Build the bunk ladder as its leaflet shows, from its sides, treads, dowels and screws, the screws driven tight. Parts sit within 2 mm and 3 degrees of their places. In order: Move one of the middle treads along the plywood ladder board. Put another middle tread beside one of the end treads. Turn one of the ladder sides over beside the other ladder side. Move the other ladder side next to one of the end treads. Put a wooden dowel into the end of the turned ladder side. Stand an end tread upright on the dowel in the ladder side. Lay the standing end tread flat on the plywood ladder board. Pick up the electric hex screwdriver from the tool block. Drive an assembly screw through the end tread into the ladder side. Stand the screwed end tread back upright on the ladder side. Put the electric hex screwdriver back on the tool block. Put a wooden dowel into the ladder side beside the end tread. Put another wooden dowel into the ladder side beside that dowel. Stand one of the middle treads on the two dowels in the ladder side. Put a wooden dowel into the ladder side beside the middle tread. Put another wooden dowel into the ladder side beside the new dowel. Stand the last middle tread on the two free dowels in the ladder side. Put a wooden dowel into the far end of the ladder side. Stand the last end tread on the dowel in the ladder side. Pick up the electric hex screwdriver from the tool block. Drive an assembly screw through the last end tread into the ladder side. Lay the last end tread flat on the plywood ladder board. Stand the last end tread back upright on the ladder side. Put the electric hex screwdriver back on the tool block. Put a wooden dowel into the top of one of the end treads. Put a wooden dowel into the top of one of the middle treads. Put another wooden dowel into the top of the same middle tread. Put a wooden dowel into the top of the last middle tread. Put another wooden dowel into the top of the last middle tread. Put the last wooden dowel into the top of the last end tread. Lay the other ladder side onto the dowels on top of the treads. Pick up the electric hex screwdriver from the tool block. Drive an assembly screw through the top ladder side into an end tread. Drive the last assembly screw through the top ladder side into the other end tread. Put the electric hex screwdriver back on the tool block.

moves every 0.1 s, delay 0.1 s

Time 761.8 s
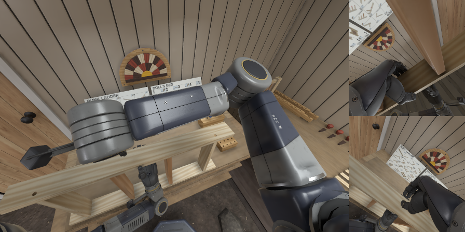C546 R456588298500600500456500590014t515532624i521561625m504561626r488562622l472564609e535543314 L469611303498400498537501407063t515492625i520414625m504414626r488414622l473420609e425636240 E496545

R449503481499495500500e455502485
R450506482499495501500
R451510483500494501500
R455516484501493501500
R462522486501493501500e473513486
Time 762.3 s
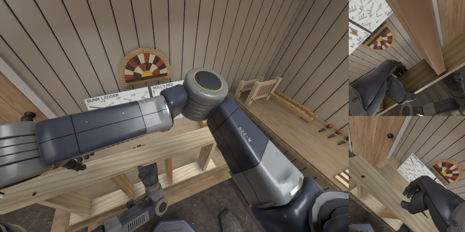C546 R430593288501600499447501585014t515532624i521561625m504561626r488562622l472564609e512547305 L469611303498400498537501407063t515492625i520414625m504414626r488414622l473420609e426636240 E496545

R475525490501495501500e483512491 L499508500
R488523495500497501500e492512497
R497518498e498511501
R500513500e499507501
R501510500
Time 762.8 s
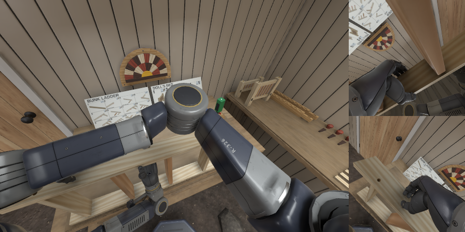C546 R422603286500600500442500582014t515532624i521561625m504561625r488562622l472564609e507552303 L469612303498400498537501407063t515492625i520414625m504414626r488414622l473420609e426636240 E496545

R501510499m500501500
R501513499
R501516500
R501518500
R501521500t501501500
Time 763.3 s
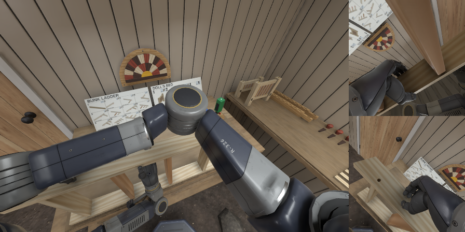C546 R422604286498600500442499582014t515532624i521561625m504561625r488562622l472564609e506553304 L468612303498400498537501407063t515492625i520414625m504414626r488414622l473420609e425636240 E496545

R501523500
R501523500
R501524500t501504500i500499500m500499500
Rt501510498i500495499m500498500
Rt502517495i500492498m500496499
Rt502518494i500491497
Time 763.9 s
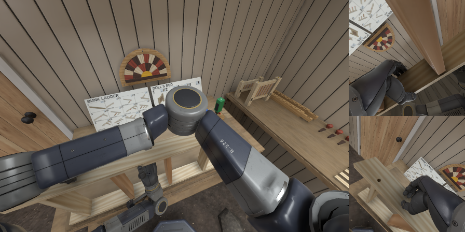C546 R422604286498600499442499582011t514533623i521559625m504559624r488562622l472564609e506554304 L468612303498400498537501407063t515492625i521414625m504414626r488414622l473420609e425636240 E496545

Rt503516495
R499519503t503511497i500498499
R500513502t501500501i500504502m500504502r500501500l500501500
R500505501t501492503i500509503m500507503r500502500l500502500
R500493501t500489504i500511503m500508503e499492498
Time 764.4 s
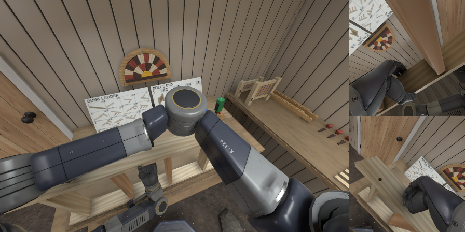C546 R422605286499600499442500582000t515541621i521554623m504557623r488563622l472565609e506554304 L468612303498400498537501407063t515492625i520414625m504414626r488414622l473420609e425636240 E496545

R505484501501501499500t500487504i500512503m500508503
R515480502501502500500t500493501
R529484506501503500500t500498500i500501500m500501500
R541491511501504500500e530490517
R548494515500505500500e537491519
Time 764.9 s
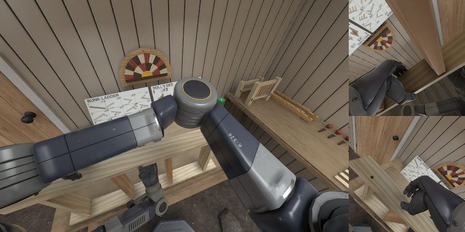C546 R434597289500600501446499584020t515529624i521564625m504564626r488564622l472566609e515548308 L469612303498400498537501407063t515492625i520414625m504414625r488414622l473420609e426636240 E496545

R549494518500505499500e541493519
R549492519500505499500e544494517
R549492519500505499500e546495514
R549492519500504499500e548496511
R548492520501503499500e550497508
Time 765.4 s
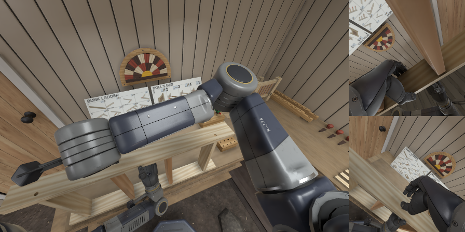C546 R460593299500600501454499589020t515529624i521564625m504564625r488564622l472566609e539545316 L469612303498400498537501407063t515492625i520414625m504414625r488414622l473420609e426636240 E496545

R548493519501503500500e553499505
R549494518500503500500e555500500
R549495518500502499500
R549497517501501499500
R549499516500501499500
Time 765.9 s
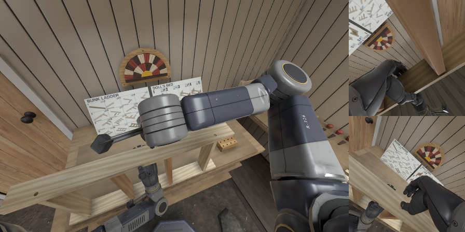C546 R487590310500600502457498590020t515529624i521564625m504564625r488564622l472566609e570546316 L469612303498400498537501407063t515492625i520414625m504414625r488414622l473420609e426636240 E496545

R549501515500502499500e559511482
R548505515500502500500
R546510514500503500500
R539516514499504500500
R528522512498505500500e530519479
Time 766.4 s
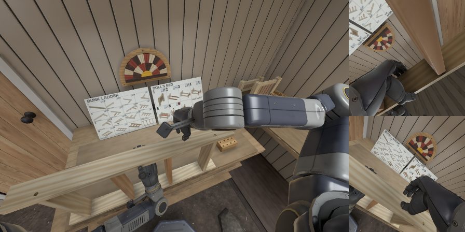C546 R512594318500600502462498592020t515529624i521564625m504564625r488564622l472566609e599557303 L468612303498400498537501407063t515492625i521414625m504414625r488414622l473420609e425636240 E496545

R516523508498504500500
R506520503
R501516500 L499506499
R499511499
R499508499 L499507500
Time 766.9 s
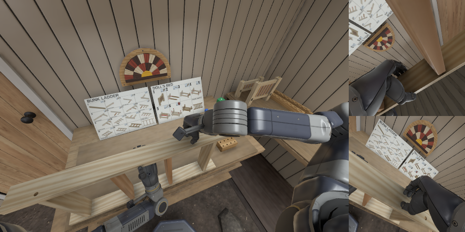C546 R516604320500600500465500594020t515529624i521564625m504564625r488564622l472566609e604563299 L469612303498400498537501407063t515492625i520414625m504414625r488414622l473420609e425636240 E496545

R499510499
R499513499t501501500
R499516500 L499508500
R499519499
R500521499t501504500i500499500m500499500 L499508500
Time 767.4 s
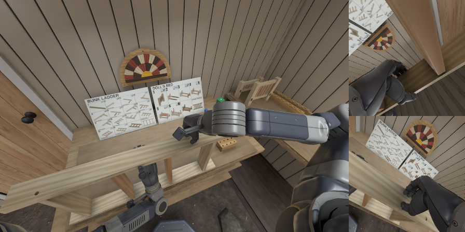C545 R516604321499600500465500594020t514528624i521563625m504564625r488564622l472566609e604564300 L468613304498400498537501407063t515491625i520414625m504413625r488414622l473420609e426636240 E496545

R500522499t502511498i500496499m500498499
R500522499t503519495i500492498m500496499
R500523499t503523493i500489497m500495498 Li500538491m501522495r500509499
hold
Rt503514496i500495499
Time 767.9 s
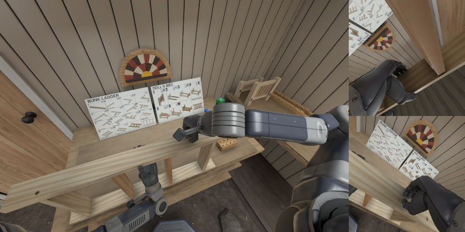C545 R516605322498600501465499594005t514538621i520557623m504558623r488564622l472566609e604565300 L468613304498400498537501407063t515491625i521413625m504413625r487413622l473420609e426636241 E496545

R500520500t502507499i500498500m500501501r500494500l500494500
Rt502501500i500501501m500503501
R500518500t501497502i500505502m500506502r500499501l500498501
R500514500t501483504i501517504m500518504r499515502l500511502e498499501 L499506501
R500505500t501467504i501532503m500525503r500526501l497527500 L499505502
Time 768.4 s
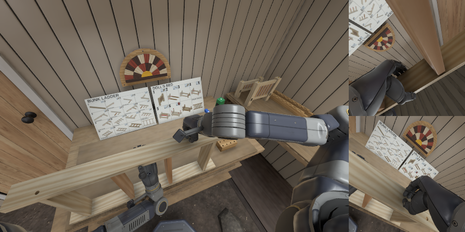C545 R516605321499600501465498594006t514538621i520557623m504561623r487563623l472564611e604564300 L469613304498400498537501407063t515491625i521413625m504413625r487413622l473420609e426636240 E496545

R500494499t501461504i501537503m500529503r500528500l500526498 L498503502
R502484501500501500500t500461500i500536500m500526501l501521496 L498502502
R505477506502503503500t500480498m500517499r500513498l502512496 L498500502
R512478511503504507500t500495499i500503499m500507499 L498499501
R520483518504506511500t500503500i500497500r500504499 L499499500
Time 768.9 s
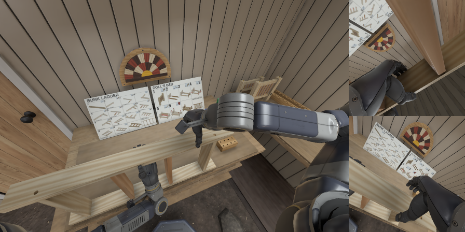C546 R519596323494600502468496595087t515495624i521599625m504596625r487594622l472595607e608562296 L469612303498400499537500407063t515491624i521413625m504413625r487413621l473420609e426636239 E496545

R525487525504508514500m500499500r500501500e527523465
R528490530504509515500
R529493532505509515500i500499500
R529495532505510515500
R529497532505510515500
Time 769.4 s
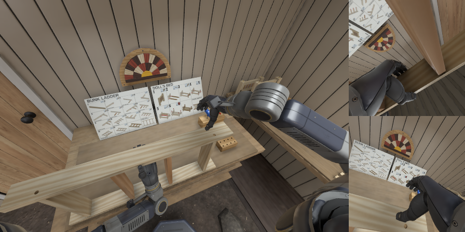C546 R533591340469594513487482598081t515499624i521595625m504595625r487595622l472595607e619578277 L468612304498400499537500407063t515491625i521414625m504413625r488413621l473420609e426636240 E496545

R529498532505510514500e504529475
R529500531505510514500e501525478
R529501530505510514500
R528503529505510514500
R526504528505510514500
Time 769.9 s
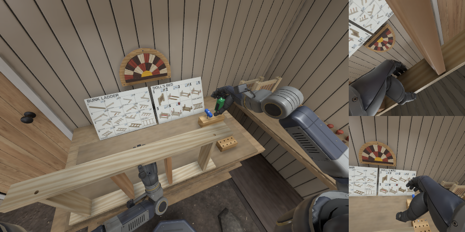C546 R548591358449581528511474596080t515499624i521594625m504595625r487595622l472595607e618593266 L468612304498400500537500407063t516491625i521414625m504413625r488413621l473420609e426636240 E496545

R526505526505510514500
R525507524505510514500
R525508523505511514500e488523492
R524508522505511514500e488521494
R523510521505510514500
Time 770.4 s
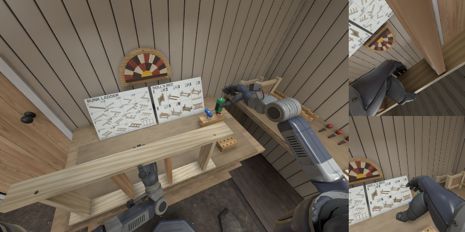C546 R563594374436560548539472588080t515499624i521594625m504595625r487595622l472595607e612606261 L468612304498400499537500407063t516491625i521414625m504413625r488413621l473420609e426636240 E496545

R523511520505510514500
R522511520505511513500
R521512519505511513500
R521514518505510514500
R520515518505510514500
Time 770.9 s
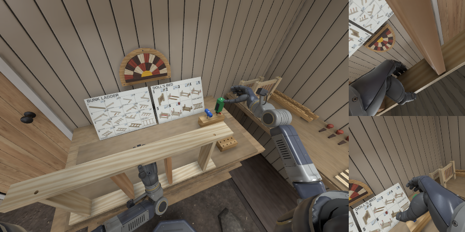C546 R574600385433540563559477577080t515499624i521594625m504595625r487595622l472595607e603617261 L468612304498400500537500407063t516491625i521414625m504413625r488413621l473420609e426636240 E496545

R520515518506511514500
R519516519506510514500
R519517520505510514500
R520518522505510514500
R518519525505509514500
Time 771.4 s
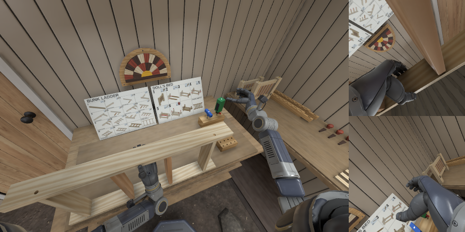C546 R585608397439516578577489563080t515499624i521594625m504595625r487595622l472595607e594623265 L468612304498400499537500407063t516491625i521414625m504413625r488413621l473420609e426636240 E496545

R517519528505508514500
R514516525504506512500
R511510518503504508500
R506504510501503504500
R502501503
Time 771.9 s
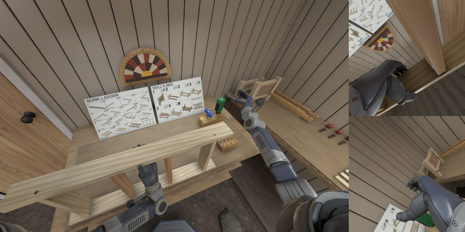C546 R592615409446500584584500554080t515499624i521594625m504595625r487595622l472595607e597617274 L468612304498400500537500407063t516491625i521414625m504413625r488413621l473420609e425636239 E496545

R499501499500500500500
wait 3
Lt505438474m500521496
hold
hold
L499499499
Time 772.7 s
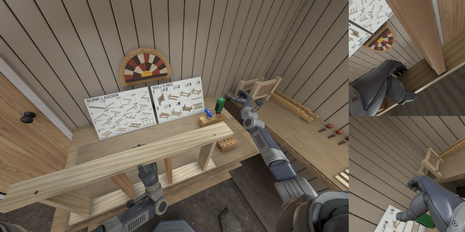C546 R592615409446500584584500554080t515499624i521594625m504595625r487595622l472595607e597617274 L468612304498400499537500407063t515491625i521414625m504413625r488413621l473420609e426636239 E496545

R498499499 L497499500 B499498501
R497499499 L496499501 B498496502
R496499499 L495499501 B498494502
R496499499500501500500 L494499501 B498493502
R495499500 L492499503500501500500 B497492503
R493499500500501500500 L492499504 B496490504
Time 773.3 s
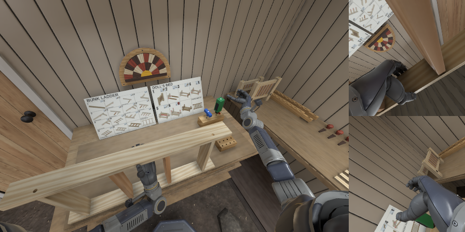C546 R591615409446500584584500554080t515499624i521594625m504595625r487595622l472595607e593620275 L466612305498400500537500407063t515491625i521413625m504413625r487414621l473420609e424635240 E496545

R493499500 L491499503501501500500e497498498 B496489504
R493500500500501500500 L490499503e496498498 B495488504
R494499500 L490499504500501500500e494498500 B495488504
R492499500500501500500 L489499505500502500500e493498500 B495487505
R492498500 L488499505 B495486506
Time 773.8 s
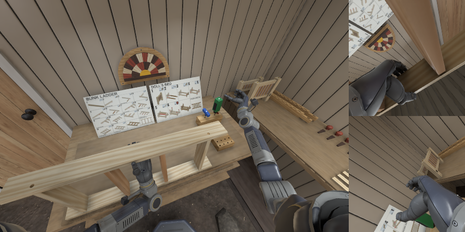C546 R588615410447500585585500553080t515499624i521594625m504595625r487595622l472595607e584625276 L461612307498400500535499406063t515491624i521413625m504413625r487413621l473420609e421634239 E496545

R491500501500501500500 L488499506 B494485506
R492499501 L488499506501501500500 B494485505
R491499500500501500500 L488499505 B494485505
R492499500500502500500 L488499506500502500500 B494484506
R491500500 L488499506 B494484506
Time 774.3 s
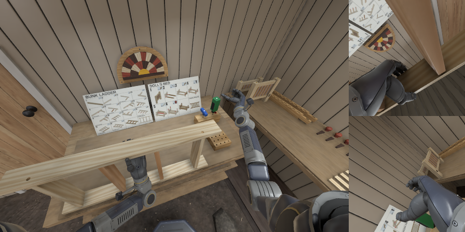C546 R583615411449500586586500551080t515499624i521594625m504595625r487595622l472595607e574628278 L455612311498400499533500406063t515491625i521413625m504413625r487414621l473420609e418633239 E496545

R492499501500501500500 L488499506 B494485505
R493499501 L489499506501501500500 B495486505
R492499500500501500500 L490499506 B495486505
R493499501 L490499505500501500500 B495487505
R493500501501501500500 L491499504500502500500 B495488505
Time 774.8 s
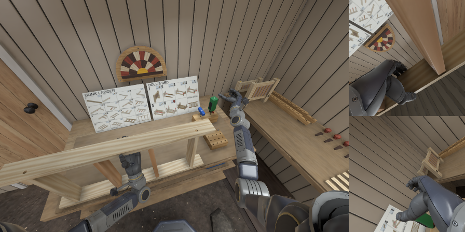C546 R579615411451500587587500549080t515499624i521594625m504595625r487595622l472595607e566630279 L449612314498400499532500405063t516491625i521413625m504413625r487414621l473420609e415631240 E496545

R494499500501501500500 L492499504 B496489504
R495499500500501500500 L493499504 B496490504
R495499500 L494499503 B496491503
R495499500 L495499503500501500500 B497492503
R497499499500501500500 L496499502 B498494502
